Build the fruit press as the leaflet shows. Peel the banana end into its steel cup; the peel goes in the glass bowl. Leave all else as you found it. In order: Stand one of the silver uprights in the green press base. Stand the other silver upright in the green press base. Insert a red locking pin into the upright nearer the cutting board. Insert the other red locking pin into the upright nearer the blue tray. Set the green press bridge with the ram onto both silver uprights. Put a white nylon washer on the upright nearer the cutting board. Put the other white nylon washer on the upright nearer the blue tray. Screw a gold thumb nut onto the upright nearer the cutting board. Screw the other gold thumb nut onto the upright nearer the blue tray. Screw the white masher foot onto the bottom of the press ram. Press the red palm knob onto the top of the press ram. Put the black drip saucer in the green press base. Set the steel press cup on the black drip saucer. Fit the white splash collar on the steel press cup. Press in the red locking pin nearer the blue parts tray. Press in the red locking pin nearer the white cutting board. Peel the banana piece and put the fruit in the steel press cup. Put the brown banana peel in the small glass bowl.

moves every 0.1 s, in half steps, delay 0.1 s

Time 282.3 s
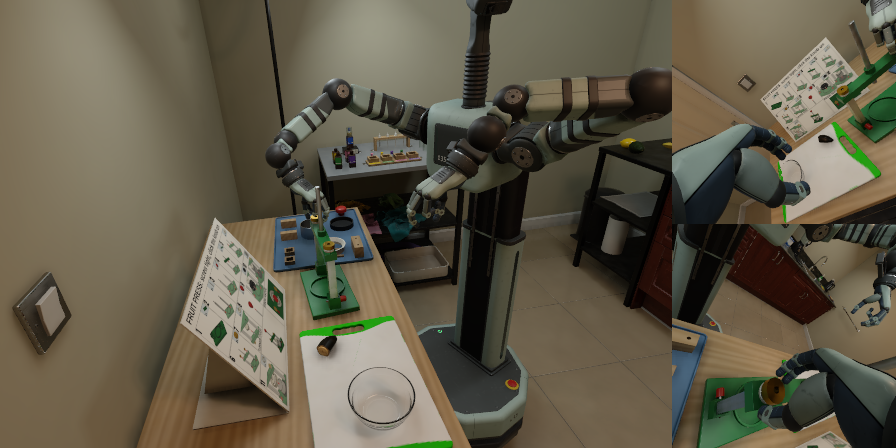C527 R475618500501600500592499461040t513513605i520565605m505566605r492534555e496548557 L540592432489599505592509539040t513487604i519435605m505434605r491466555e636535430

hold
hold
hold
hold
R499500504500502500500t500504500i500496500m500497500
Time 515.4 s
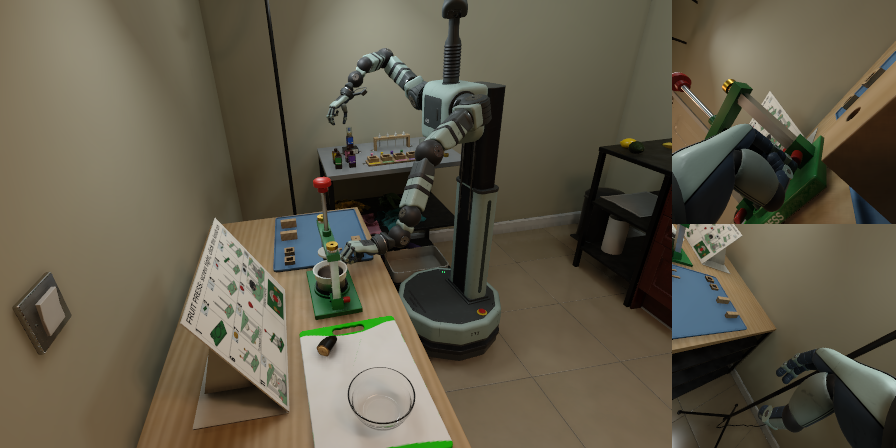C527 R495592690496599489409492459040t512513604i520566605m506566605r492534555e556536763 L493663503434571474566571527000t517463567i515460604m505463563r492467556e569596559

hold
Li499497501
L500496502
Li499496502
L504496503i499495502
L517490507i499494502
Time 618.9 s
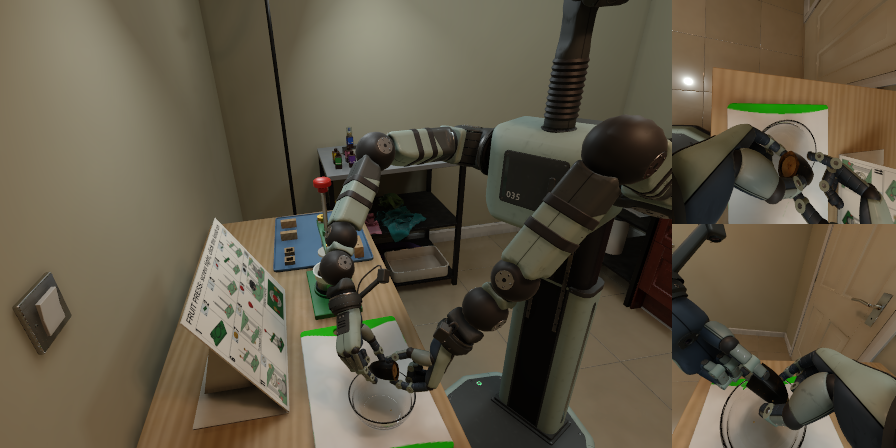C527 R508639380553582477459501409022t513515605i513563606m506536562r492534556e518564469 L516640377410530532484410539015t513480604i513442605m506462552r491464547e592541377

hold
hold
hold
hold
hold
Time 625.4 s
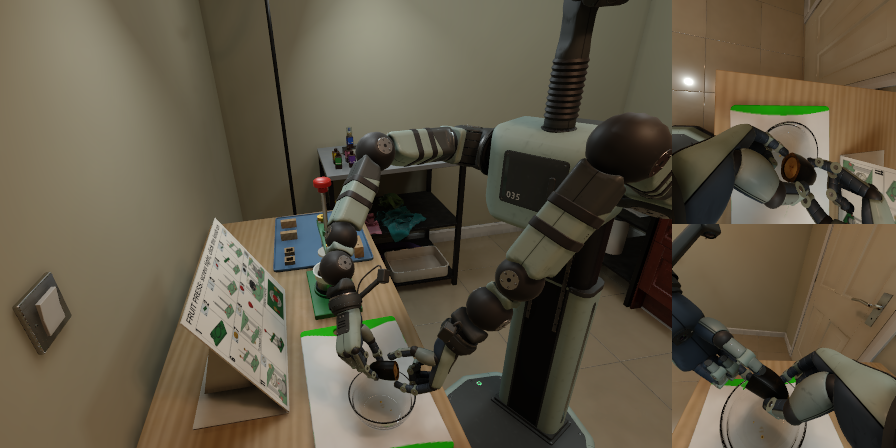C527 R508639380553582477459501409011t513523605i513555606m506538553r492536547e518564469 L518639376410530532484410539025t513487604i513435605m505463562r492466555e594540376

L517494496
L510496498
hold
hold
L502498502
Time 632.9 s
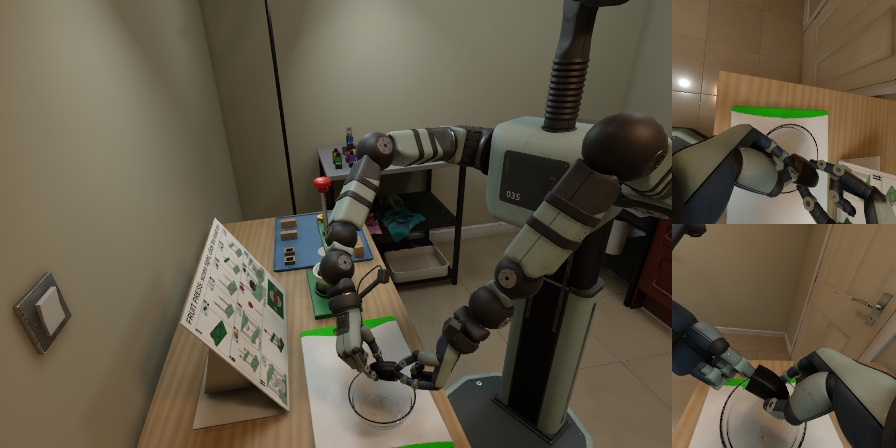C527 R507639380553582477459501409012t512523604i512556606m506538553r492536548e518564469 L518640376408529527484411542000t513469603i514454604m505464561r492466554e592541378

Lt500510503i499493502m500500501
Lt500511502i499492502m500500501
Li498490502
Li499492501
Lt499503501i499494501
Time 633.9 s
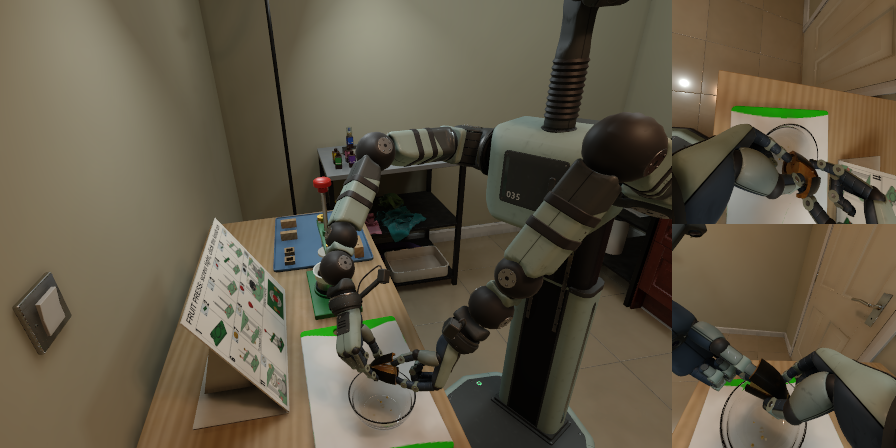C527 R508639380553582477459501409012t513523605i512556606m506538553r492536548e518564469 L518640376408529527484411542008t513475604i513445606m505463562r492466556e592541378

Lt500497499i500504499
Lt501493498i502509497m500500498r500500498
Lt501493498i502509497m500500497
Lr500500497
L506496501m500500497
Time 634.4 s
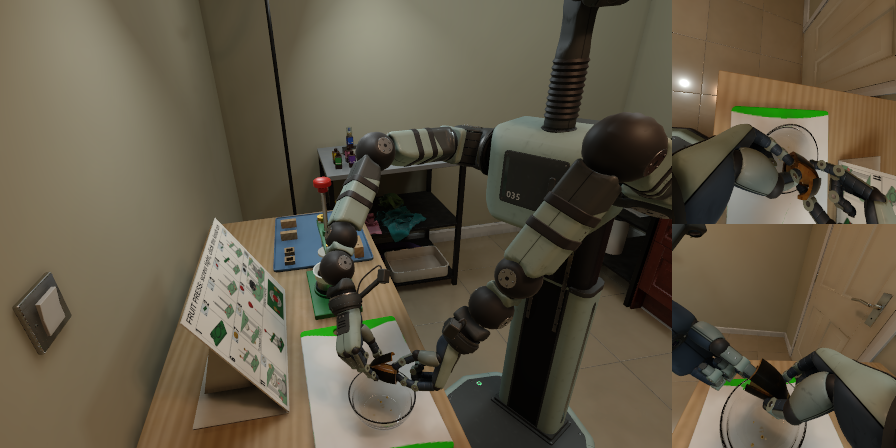C527 R507639380553582477459501409012t513523605i512556606m506538553r492536548e518564469 L518640376408529527484411542000t513470603i514453603m505463560r492466553e592541378

L510496500i500502500r500500498
L514496498i500502500m500500497r500500498
L514496498t500496499i500503499r500500498
L510494498t499506502i498493502m500500502r500500504
hold
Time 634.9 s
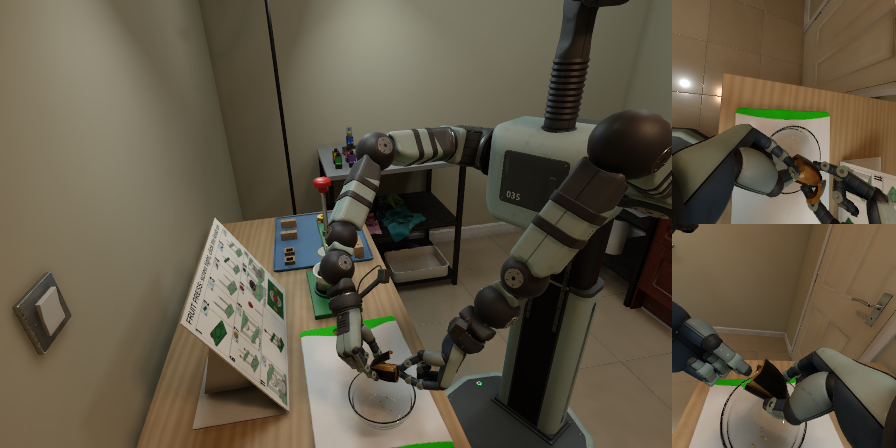C527 R508639380553582477459501409011t513523605i512556606m506538553r492536548e518564469 L521639376408529527484411542000t513467602i514455603m505463557r492466551e594539377

Li499493502
Lm500500502
Lm500500502
L504498501t500503500i499497500
L506498501t500507500i499493500m500500502
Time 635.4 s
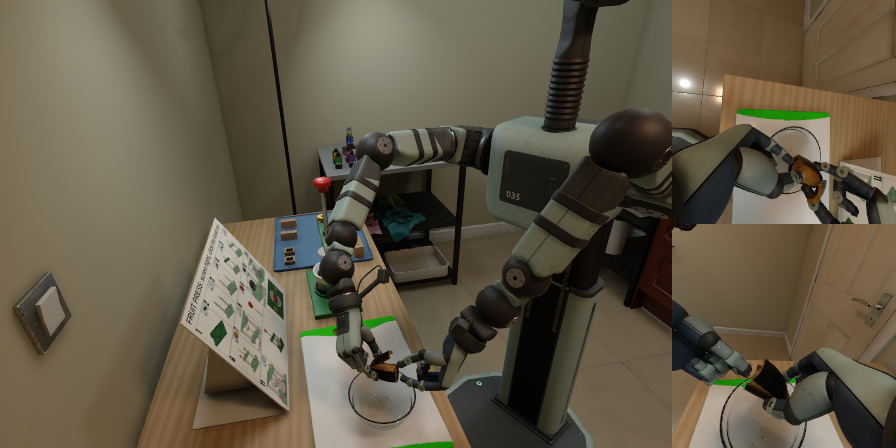C527 R507639380553582477459501409011t513523605i512556606m506538553r492536548e518564469 L521639376408529527484411542005t512474604i513448605m505463561r492466555e594539377

L506498501t500510500i499490500
L504498501t500509500i500491500
hold
hold
hold
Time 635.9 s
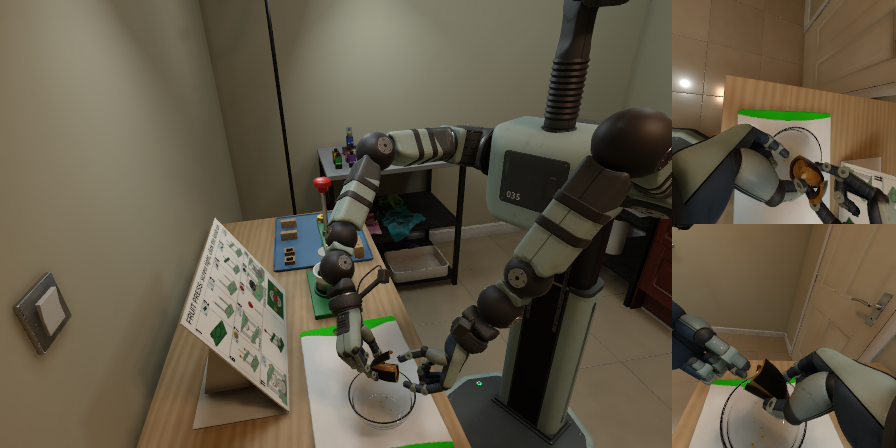C527 R508639380553582477459501409011t513523605i512556606m506538553r492536548e518564469 L521639375408529527484411542021t512484604i513437605m505463562r492466555e594539376

hold
hold
hold
L499502504505498505500
L495506505509496509500
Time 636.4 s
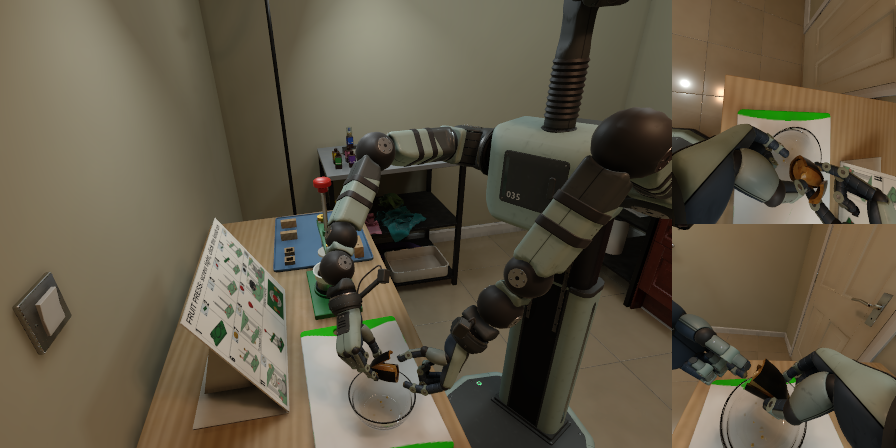C527 R508639380553582477459501409011t513523605i512556606m506538553r492536548e518564469 L521639376408528527485410541022t512484604i513437605m505463562r492466555e594540376

L491508505507496509500
L489506504503498505500
L489502506502500502500
L489500506
L489502506
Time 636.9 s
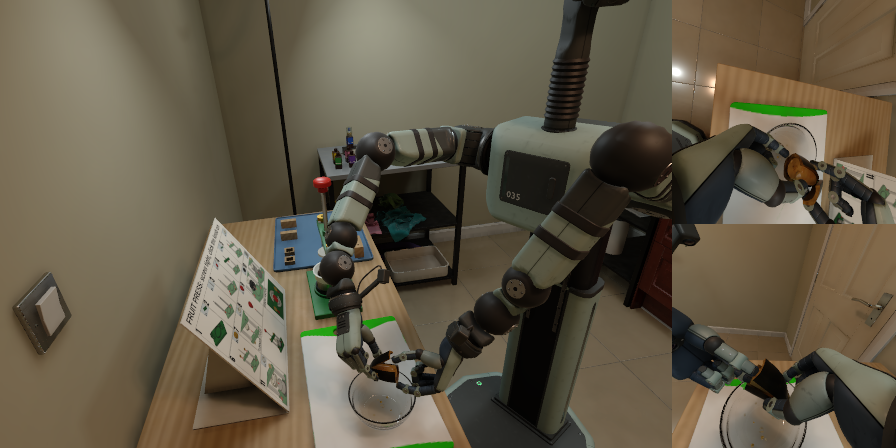C527 R508639380553582477459501409011t513523605i512556606m506538553r492536548e518564469 L518640376406523526488408538022t512484604i513437605m505463562r492466555e593543374

L489502504
L489502504
L491500505
L495500503
hold
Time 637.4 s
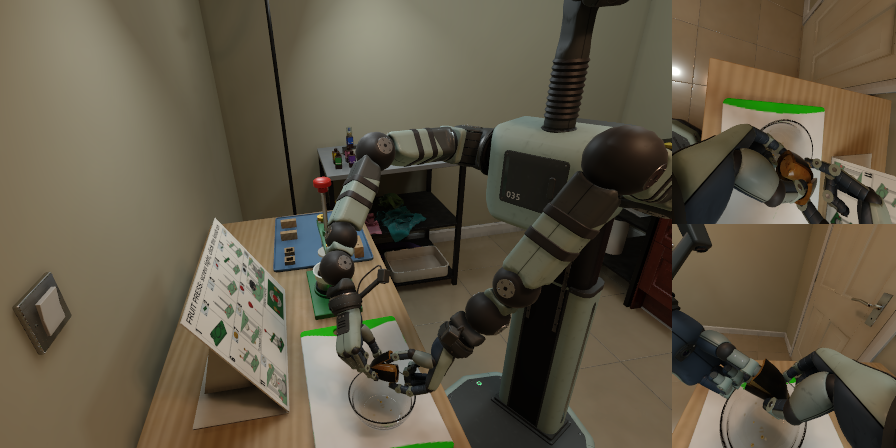C527 R507639380553582477459501409011t513523605i512556606m506538553r492536548e518564469 L515641377406523526488408538022t512484604i513437605m505463562r492466555e592544375

hold
hold
hold
hold
hold
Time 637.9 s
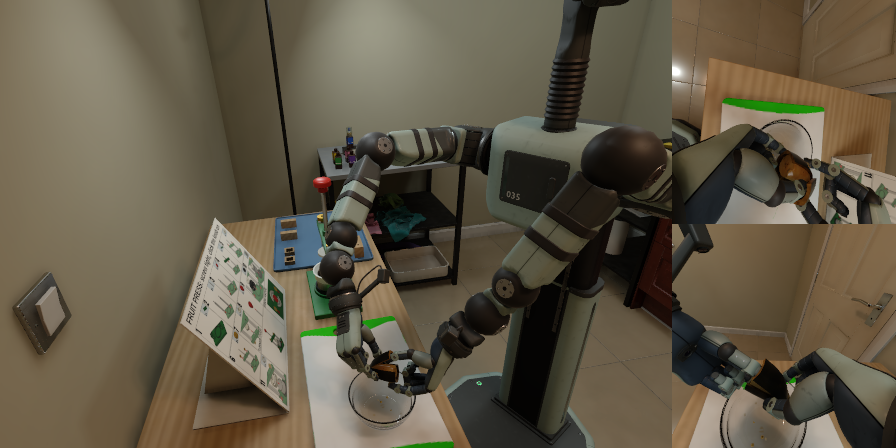C527 R508639380553582477459501409011t513523605i512556606m506538553r492536548e518564469 L515641377406523526488408538022t512484604i513437605m505463562r492466555e592544375

hold
Lt501497500i500503500
Lt501495500i500505500
hold
Lt500496500i500505500
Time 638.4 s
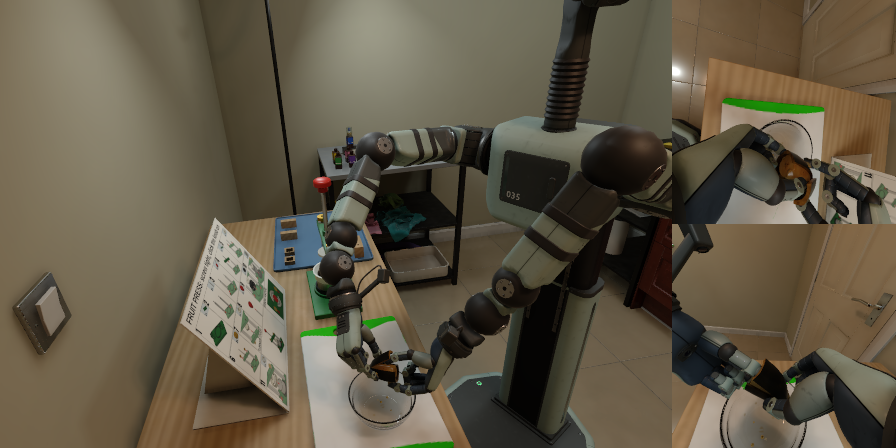C527 R508639380553582477459501409011t513523605i512556606m506538553r492536548e518564469 L515641377406523526488408538016t513481604i513441605m505463562r492466555e592544375

Lt500496500i500505500
Li500501500
Lt500496500i500499500
Lt500498499i500504499m500500499r500500499
Lm500500498
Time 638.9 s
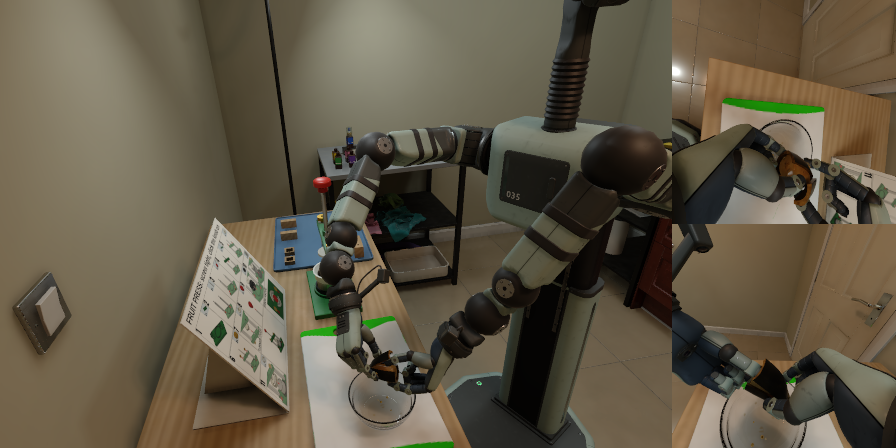C527 R507639380553582477459501409011t512523605i512556606m506538553r492536548e518564469 L515641377406523526488408538013t513479605i512441606m505463562r492466555e592544375

Lr500500498
Lt500498500
Lm500500499
hold
hold
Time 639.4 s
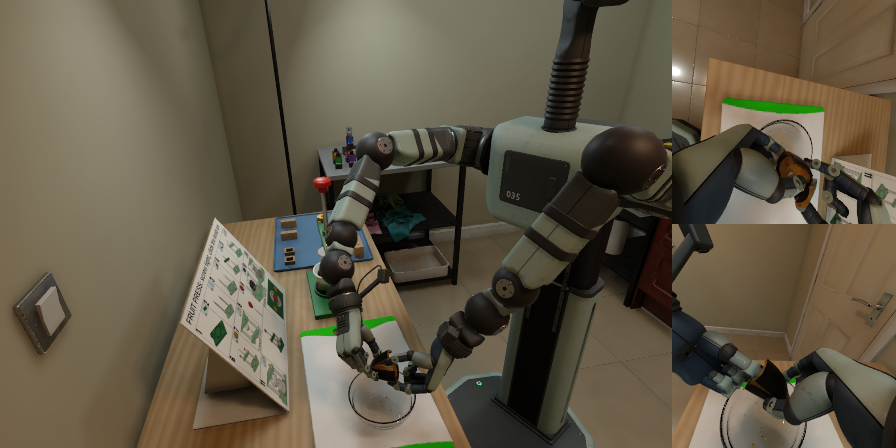C527 R508639380553582477459501409011t512523605i512556606m506538553r492536548e518564469 L515641377406523526488408538014t513480605i512443605m506463560r492466553e592544375

hold
hold
hold
hold
hold
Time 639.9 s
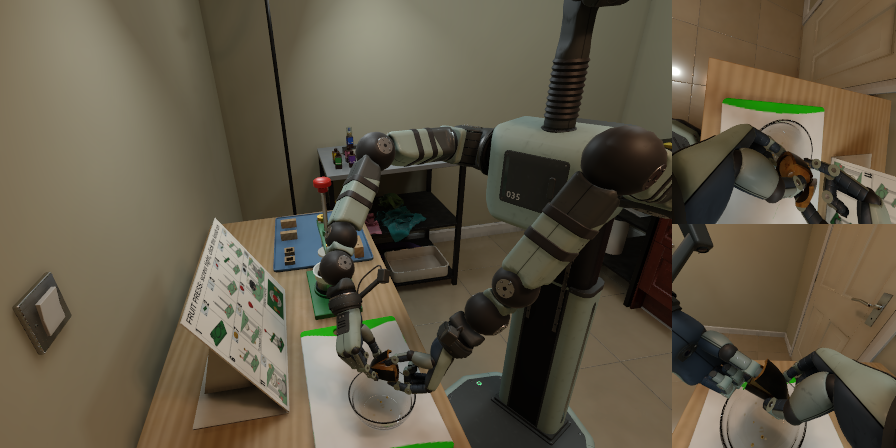C527 R508639380553582477459501409011t512523605i512556606m506538553r492536548e518564469 L515641377406523526488408538014t513480605i512443605m506463560r492466553e592544375

hold
L504498503
L506498501
hold
L506498499
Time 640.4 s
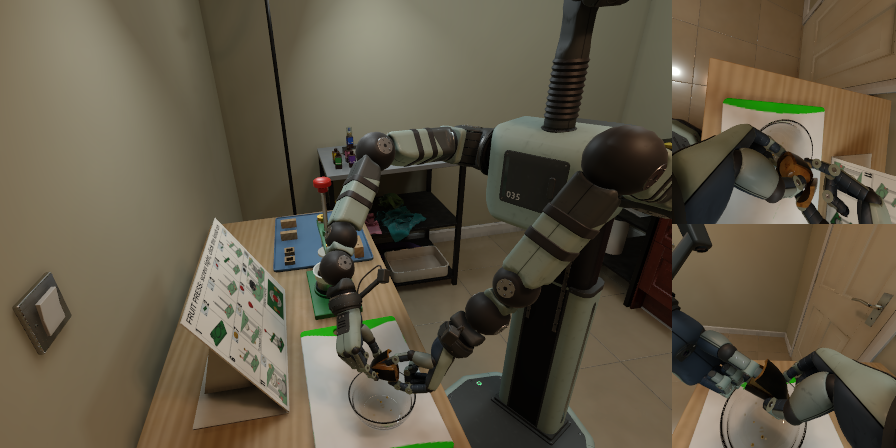C527 R508639380553582477459501409011t512523605i512555606m506538553r492536548e518564469 L515641377406523526488408538014t513480605i512443605m506463560r492466553e592544375

L508498499
L508498499
L508496499
hold
hold
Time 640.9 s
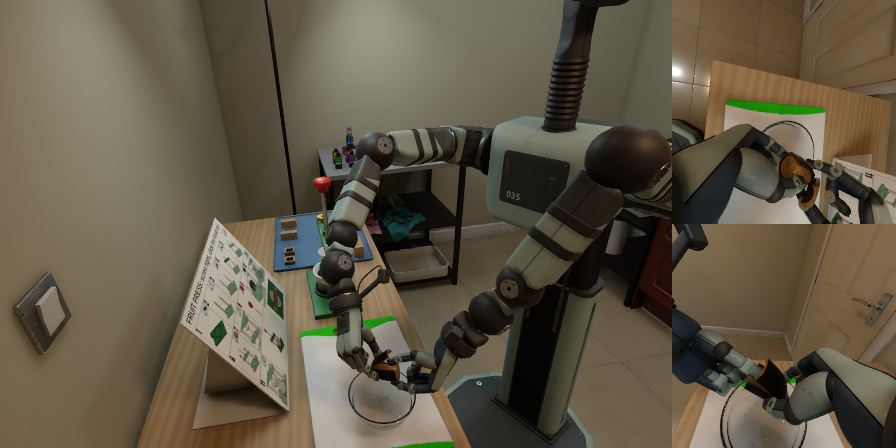C527 R508639380553582477459501409011t513523605i512555606m506538553r492536548e518564469 L517640377406523526488408538013t512480605i512443605m506463560r492466553e592544375

L504498501
hold
L502498502
hold
hold
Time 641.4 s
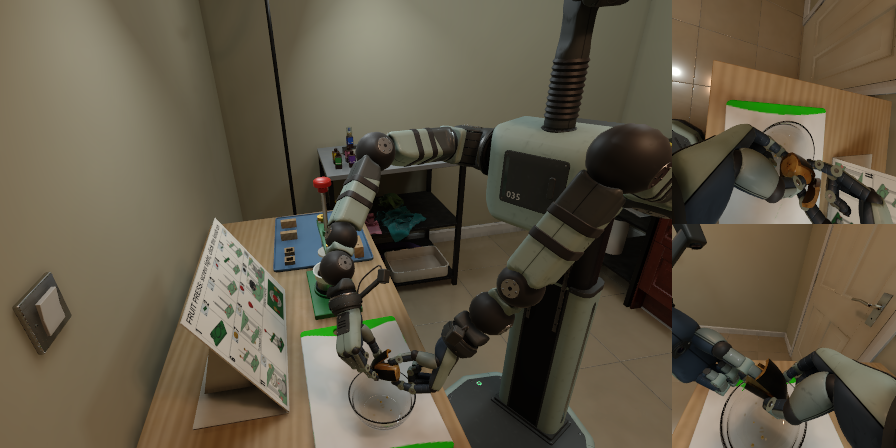C527 R508639380553582477459501409011t513523605i512555606m506538553r492536548e518564469 L517640377406523526488408538013t512480605i512443605m506463560r492466553e593544375

hold
hold
hold
hold
hold
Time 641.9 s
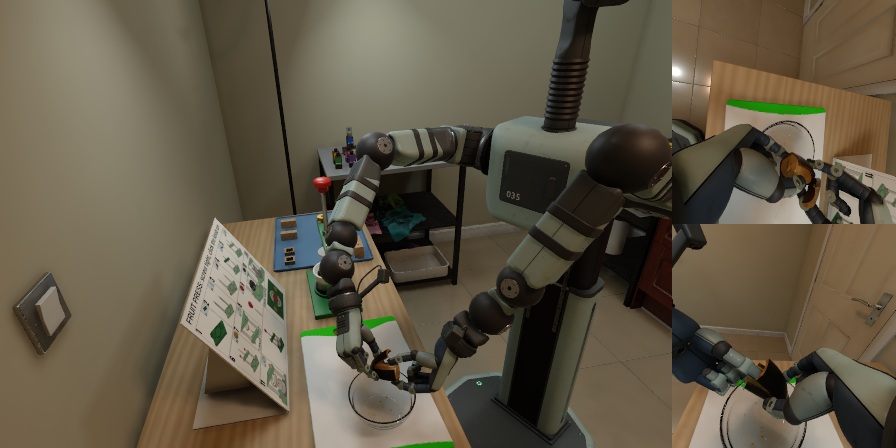C527 R508639380553582477459501409011t513523605i512555606m506538553r492536548e518564469 L517640377406523526488408538013t512480605i512443605m506463560r492466553e592544375

hold
hold
hold
L504498501
L506498499
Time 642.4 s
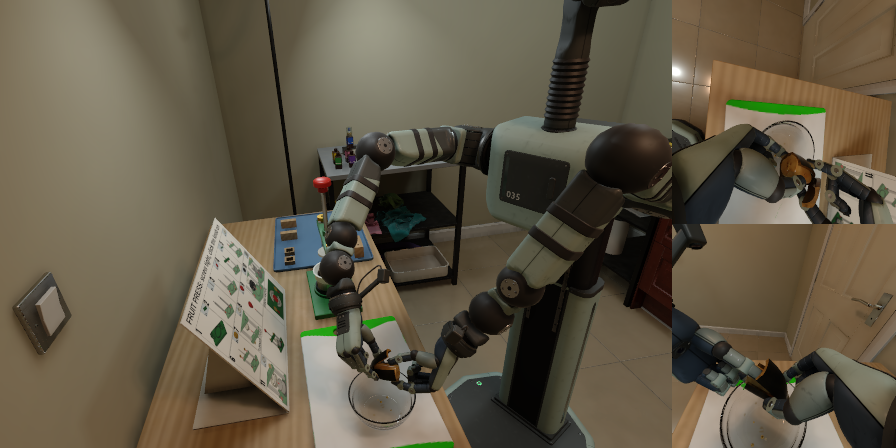C527 R508639380553582477459501409011t513523605i512555606m506538553r492536548e518564469 L517640377406523526488408538013t512479605i512443605m506463560r492466553e593544375

L508496499
L508496499
L508496499
L508498499
L508496499
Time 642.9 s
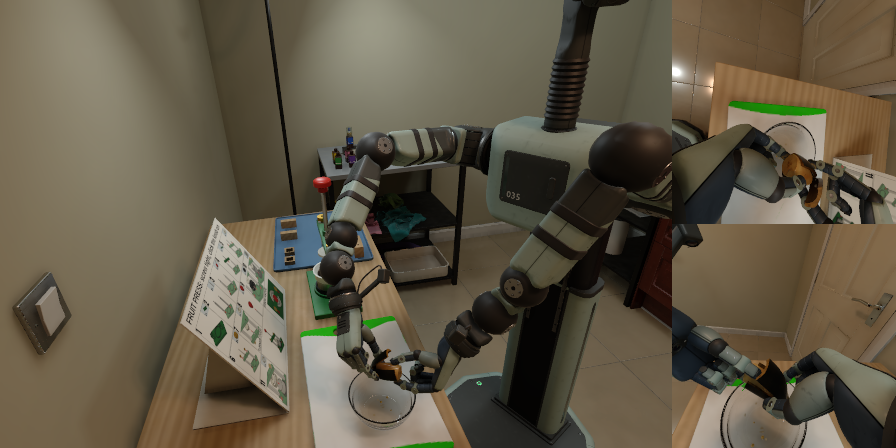C527 R508639380553582477459501409011t513523605i512555606m506538553r492536548e518564469 L518640376406523526488408538013t512480605i512443605m506463560r492466553e593543374

L508496499
L508496499
L508498499
L508498499
L506496501
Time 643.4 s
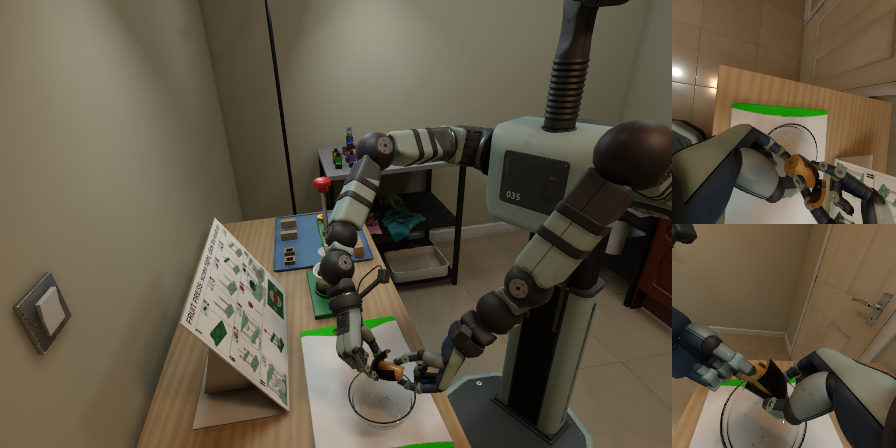C527 R508639380553582477459501409011t513523605i512555606m506538553r492536548e518564469 L520640376406523526488408538013t512479605i512444605m506463560r492466553e594542374

hold
hold
hold
hold
hold
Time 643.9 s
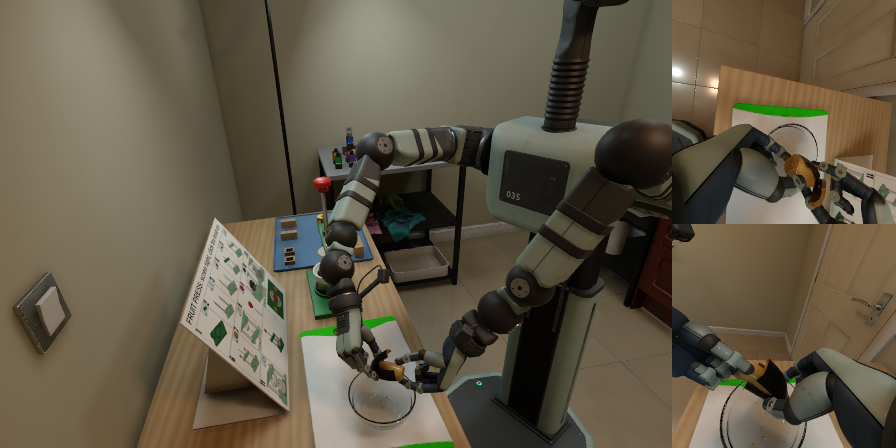C527 R508639380553582477459501409011t513523605i512555606m506538553r492536548e518564469 L520639376406523526488408538012t512479605i512444605m506463560r492466553e595542374

hold
hold
hold
hold
hold
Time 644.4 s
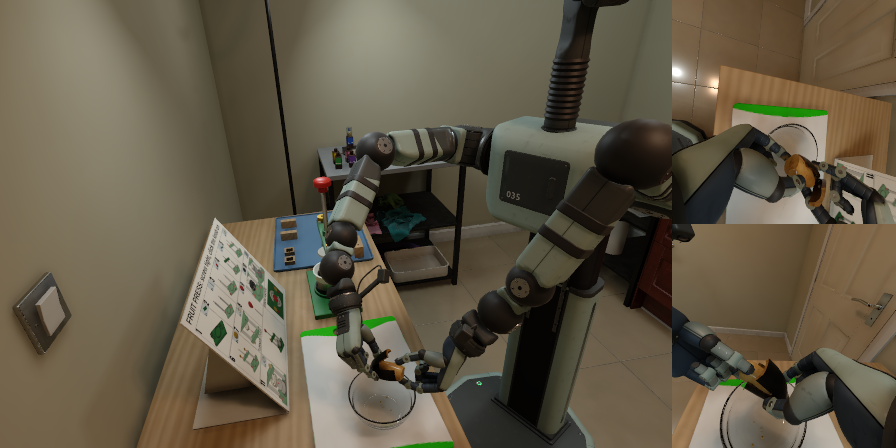C527 R508639380553582477459501409011t513523605i512555606m506538553r492536548e518564469 L520639376406523526488408538012t513479605i512444605m506463560r492466553e595542374

hold
hold
hold
hold
hold
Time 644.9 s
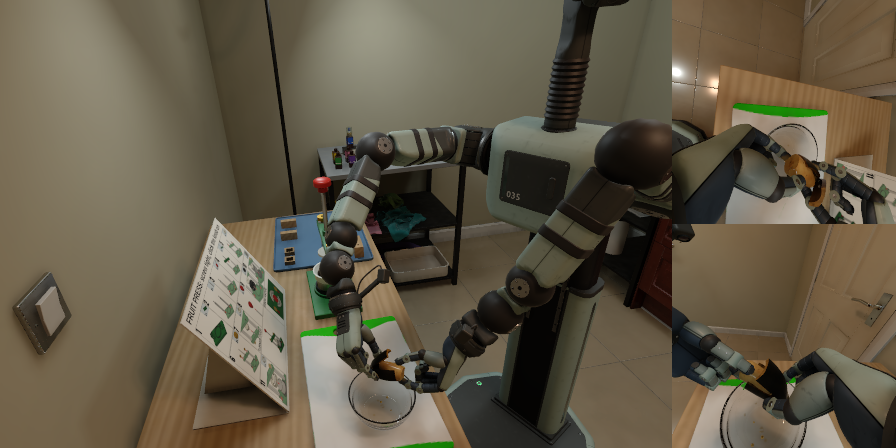C527 R508639380553582477459501409011t513523605i512555606m506538553r492536548e518564469 L520639376406523526488408538012t513479605i512444605m506463560r492466553e595542374

Lt500501500i500499500m500500501
Lt500504500i500495500m500500502r500500502
Lt500506500i500493500
hold
hold
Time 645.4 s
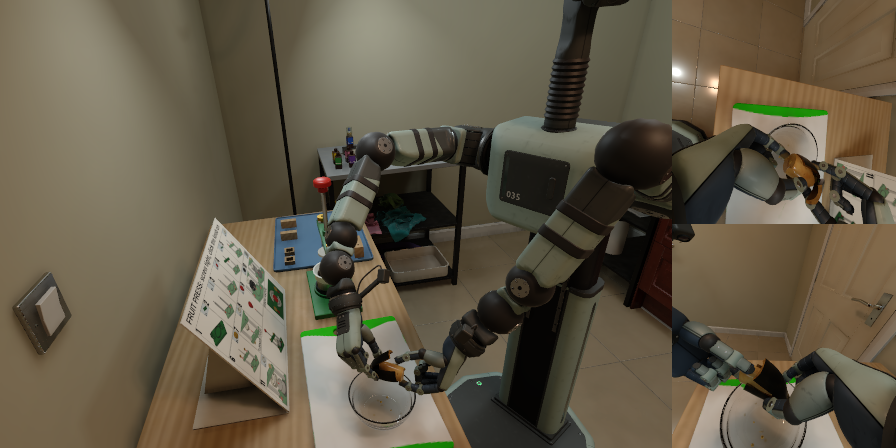C527 R508639380553582477459501409011t513523605i512555606m506538553r492536548e518564469 L520639376406523526488408538020t512484605i512438605m506463562r492466555e595542374

Lt500501500
hold
hold
hold
hold
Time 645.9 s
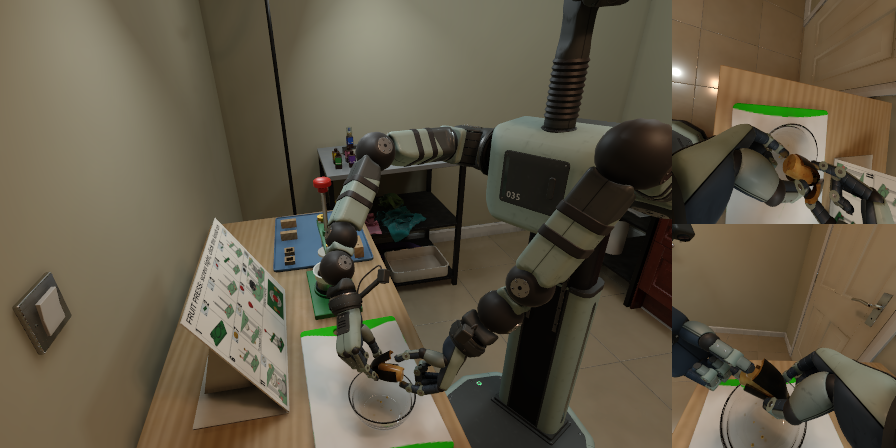C527 R508639380553582477459501409011t513523605i512555606m506538553r492536548e518564469 L520639376406523526488408538022t512485605i512437605m506463562r492466555e595542374

hold
hold
hold
L500504502508504513500
L497508504514506526500
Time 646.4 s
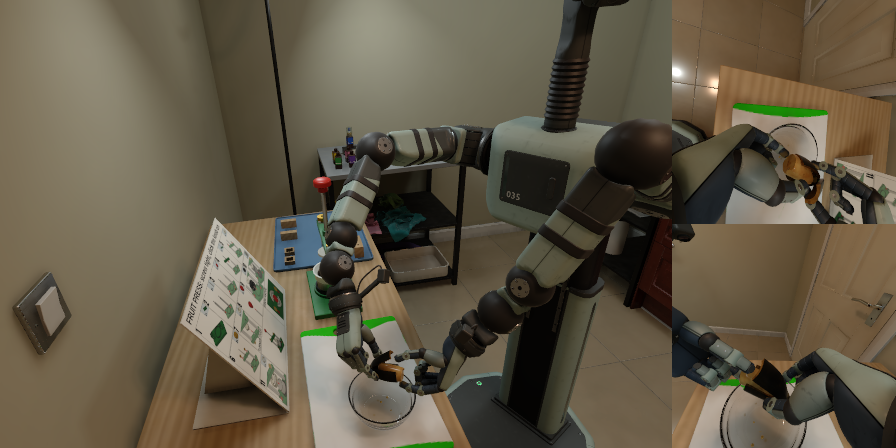C527 R508639380553582477459501409011t513523605i512555606m506538553r492536548e518564469 L520639376406519527492407536022t512485605i512437605m506463562r492466555e595544372

L498508502514506528500
L496504501509504522500
L493502503504502511500
L491500507
L491500507
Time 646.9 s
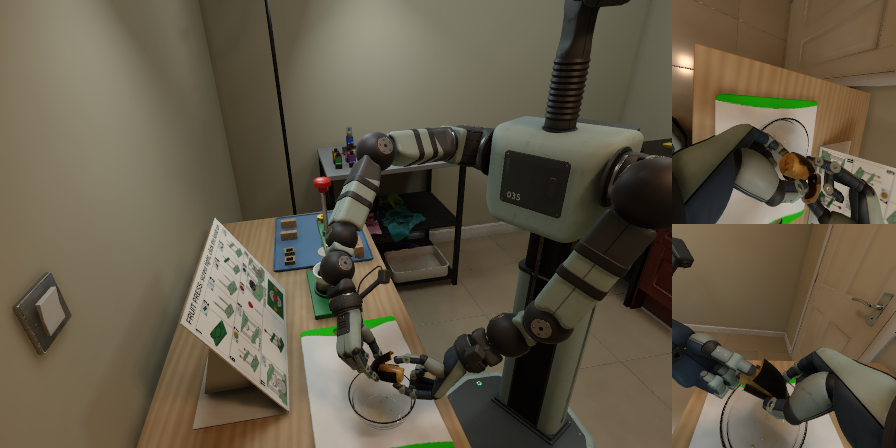C527 R508639380553582477459501409011t513523605i512555606m506538553r492536548e518564469 L518641377405503531507405529022t512485605i512437605m506463562r492466555e597552366

L491500507
L491502505
L491500505
L495500503
hold
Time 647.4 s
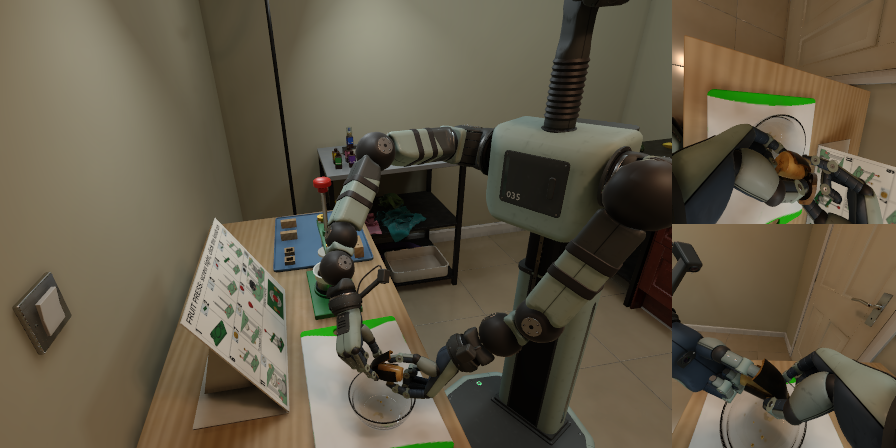C527 R507639380553582477459501409011t513523605i512555606m506538553r492536548e518564469 L515641377405503531507405529022t512485605i512437605m506463562r492466555e595553367

hold
hold
hold
Lt500497500i500502500
Lt500494500i500505500
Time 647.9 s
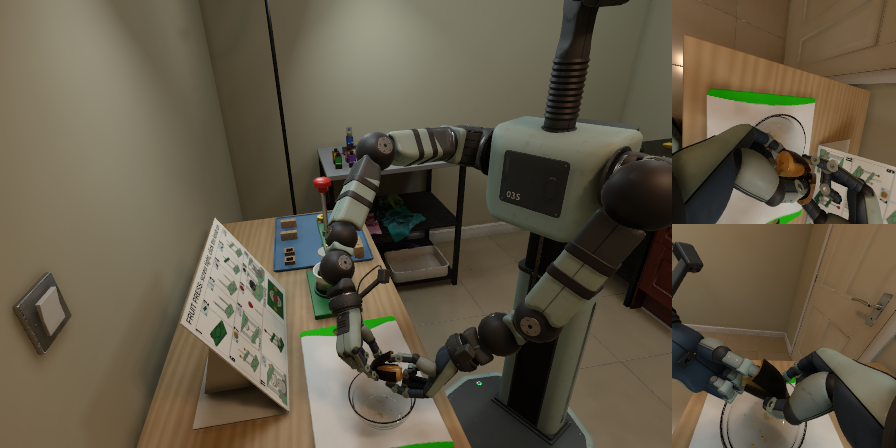C527 R508639380553582477459501409011t513523605i512555606m506538553r492536548e518564469 L515641378405503531507405529021t512484605i512437605m506463562r492466555e595553367

Li500509500
Lt500495500i500504500
Lt500496500i500499500
Lt500496500i500498500
Lt500498499i500504499
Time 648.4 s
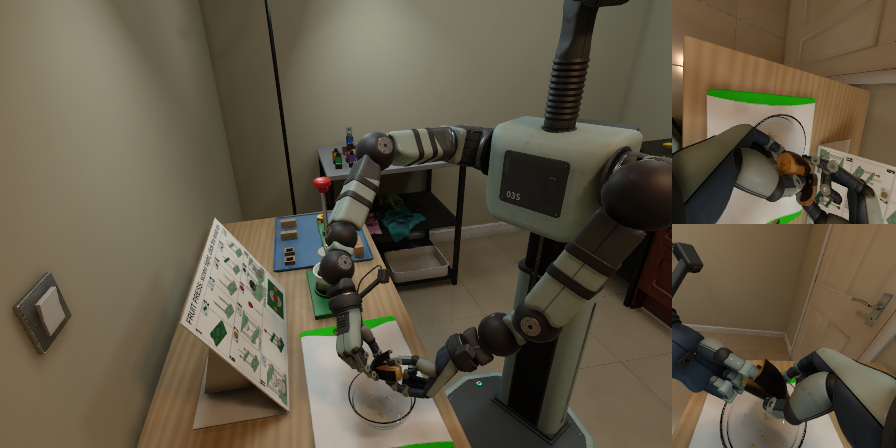C527 R508639380553582477459501409011t513523605i512555606m506538553r492536548e518564469 L515641378405503531507405529013t513478605i512440605m506463562r492466555e595553367

Lm500500499r500500499
Lr500500498
Lm500500498
Li501503500
hold
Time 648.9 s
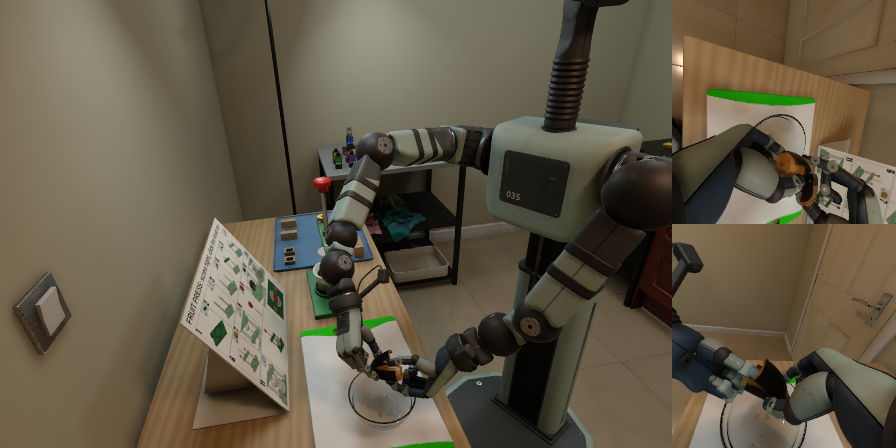C527 R508639380553582477459501409011t513523605i512555606m506538553r492536548e518564469 L515641377405503531507405529013t512478604i512442605m506463560r492466554e595553367

hold
hold
hold
hold
hold
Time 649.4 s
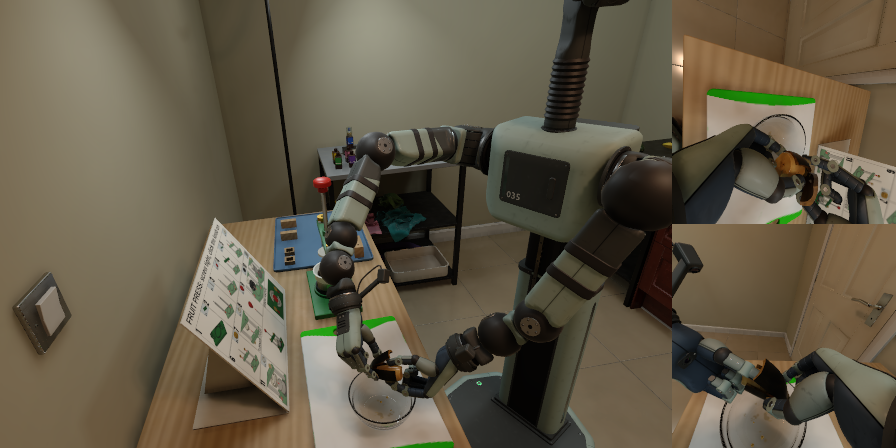C527 R508639380553582477459501409011t513523605i512555606m506538553r492536548e518563469 L515641378405503531507405529013t512478604i513442605m506463560r492466553e595553367

hold
hold
hold
hold
hold
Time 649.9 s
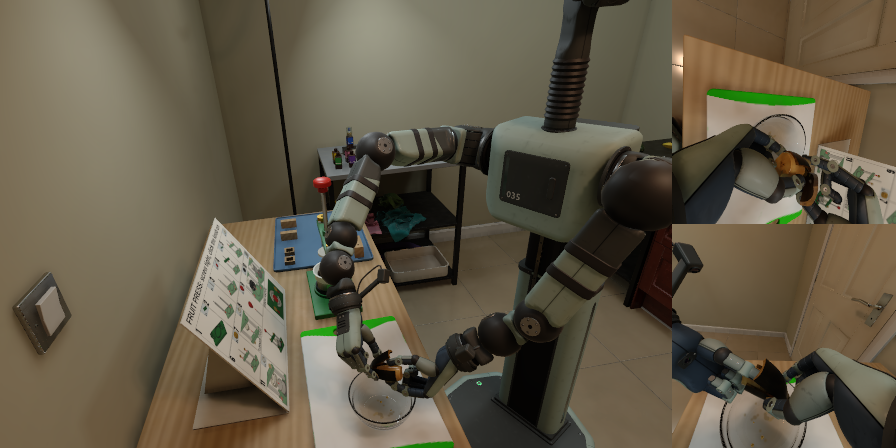C527 R508639380553582477459501409011t513523605i512555606m506538553r492536548e518563469 L515641378405503531507405529013t512478604i513442605m506463560r492466553e595553367

hold
L504498501
L508496499
L508496499
hold
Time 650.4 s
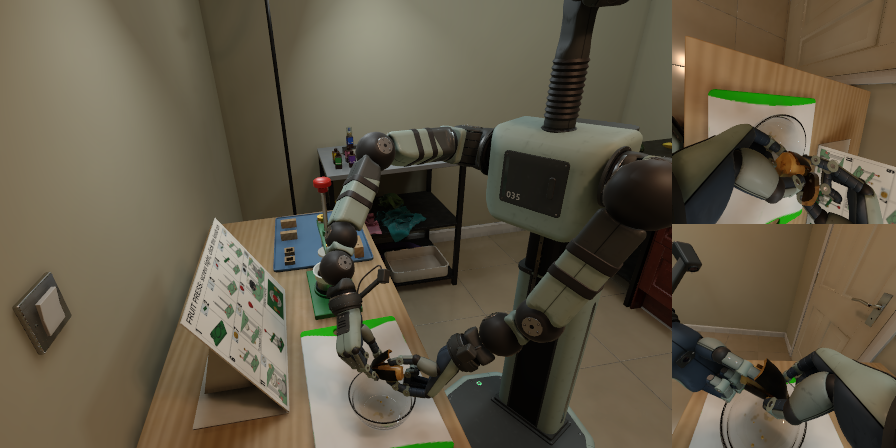C527 R508639380553582477459501409011t513523605i512555606m506538553r492536548e518564469 L516641377405503531507405529013t512478604i513442605m506463560r492466553e596553366

hold
R502498502
hold
L504498501
L506498501
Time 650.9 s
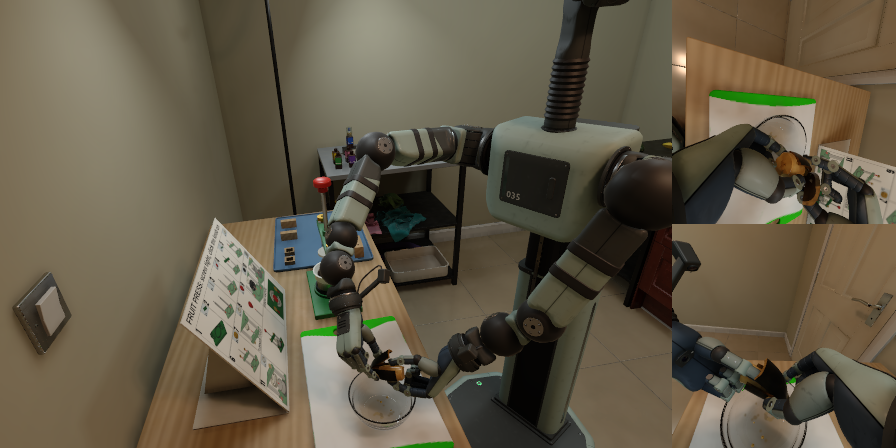C527 R508639380553582477459501409011t513523605i512555606m506538553r492536548e518563469 L516641377405503531507405529013t512478604i513442605m506463560r492466553e596553366

L508496499
L510496500
L510496500
L510498500
L508498499
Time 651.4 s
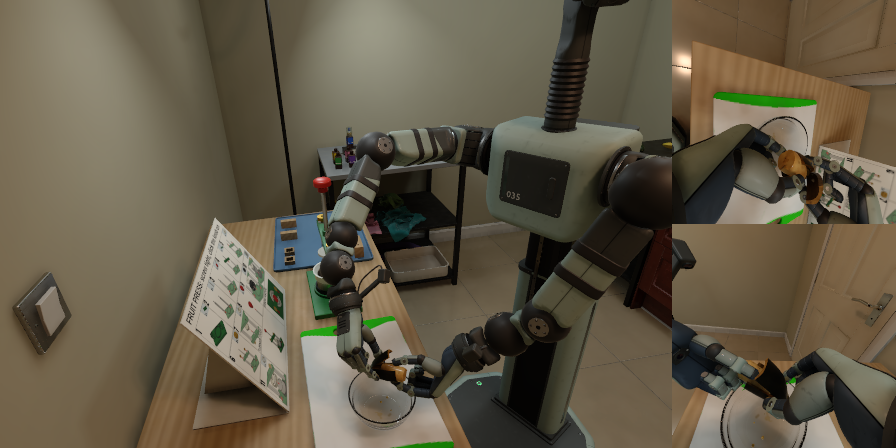C527 R508639380553582477459501409011t513523605i512555606m506538553r492536548e518563469 L518641377405503531507405529013t512478604i513442605m506463560r492466553e597552365

L508496501
L508496501
L510496500
L510498500
L508498499
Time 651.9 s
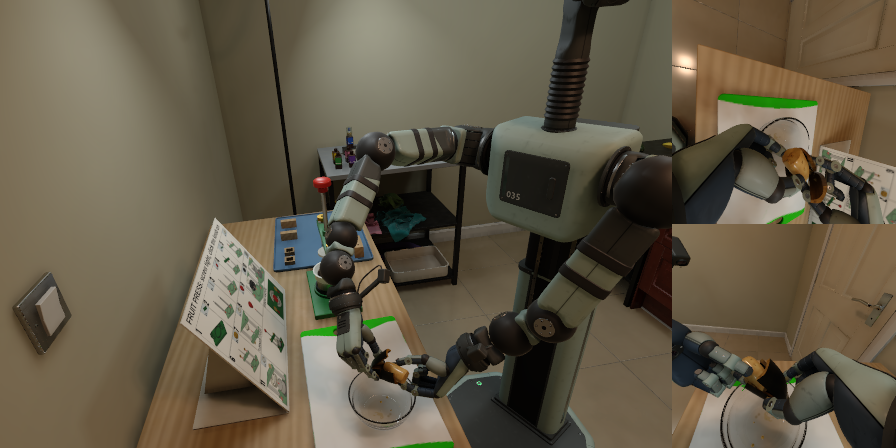C527 R508639380553582477459501409011t513523605i512555606m506538553r492536548e518563469 L520640376405503531507405529012t512478604i513443605m506463560r492466553e598552365

L508498499
L508496499
L508496499
L508496499
hold
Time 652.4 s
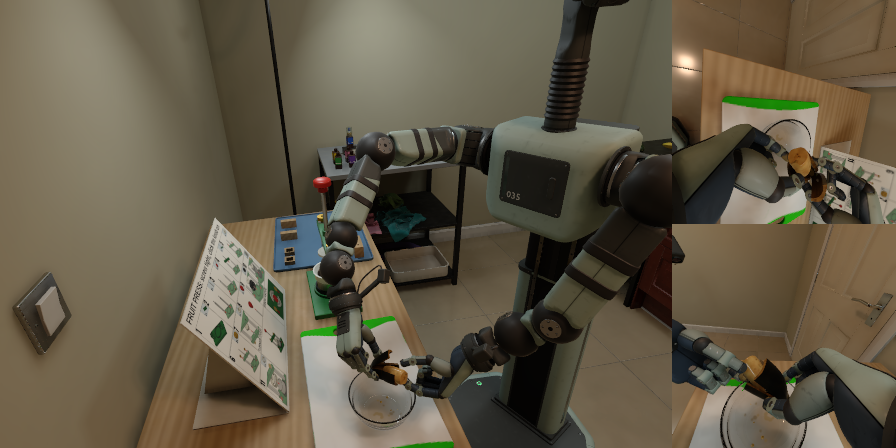C527 R508639380553582477459501409011t513523605i512555606m506538553r492536548e518563469 L522640376405503531507405529010t513477604i513444605m506463560r492466553e599551364

L504498503t500502501i499499500m500500503r500500502
Lt500499501i500503500
Lt500499500i500501500
Lt500499500i500499500
Lt500497500i500501500
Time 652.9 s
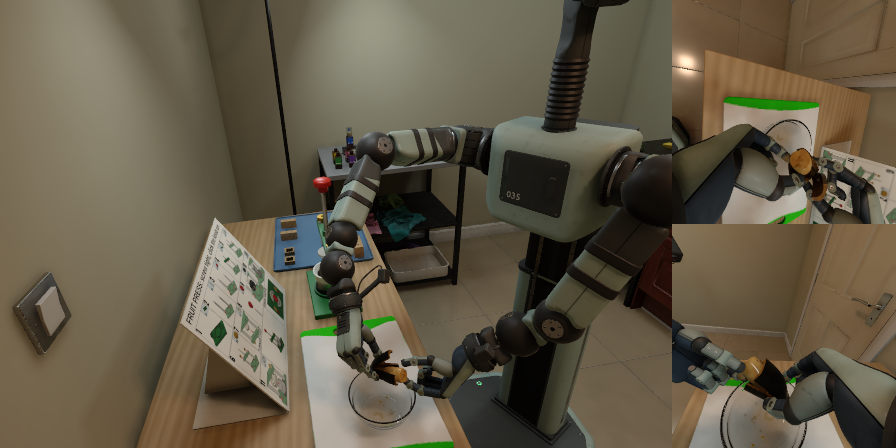C527 R508639380553582477459501409011t513523605i512555606m506538553r492536548e518563469 L522640376405503531507405529010t513477604i513444605m506463562r492466555e599551364

Lt500498500i500502500m500500499r500500499
Lt500500501i499500500m499500500r500500501
Lt500499500i500501500r500500501
Lt500498499i500502499m500500499r500500499
Lt500499500i500502500m500500501r500500499
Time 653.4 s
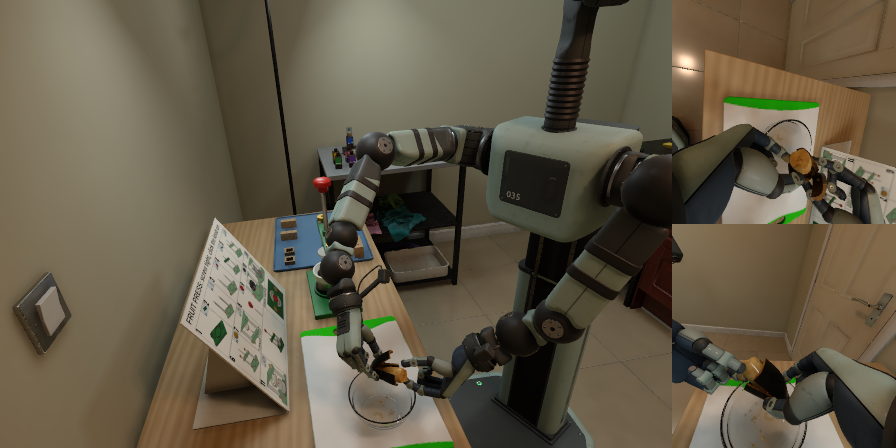C527 R508639380553582477459501409011t513523605i512555606m506538553r492536548e518563469 L522640376405503531507405529007t513475604i513446605m505463562r492466556e599551364

Li500501500m500500501
Lm500500501r500500501
hold
hold
hold
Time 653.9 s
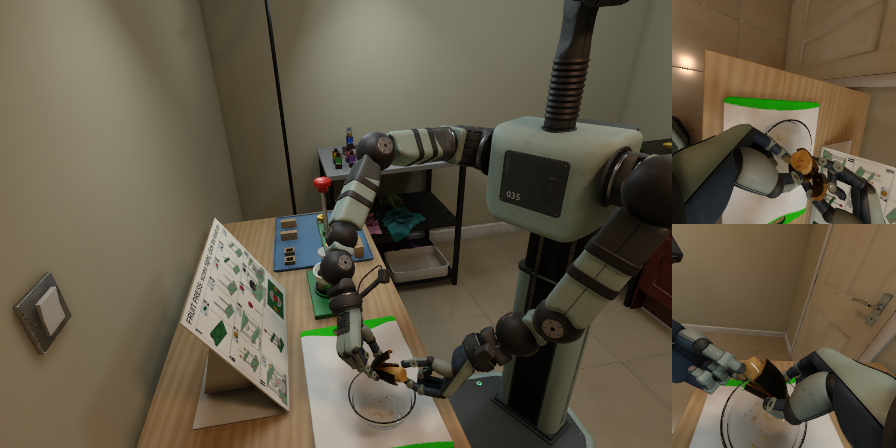C527 R508639380553582477459501409011t513523605i512555606m506538553r492536548e518563469 L522640376405503531507405529007t513475605i513447605m505464563r492466556e599551364

hold
hold
hold
hold
R502500502499500494500
